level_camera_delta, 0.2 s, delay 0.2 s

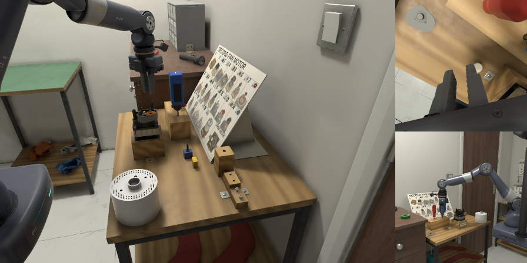R -178 318 860, 0 100 0, 89 0 -45, 16. Base. Camera 468, -1 50 87, 100 1 0

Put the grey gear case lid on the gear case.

R484566589501474500500 B500500500
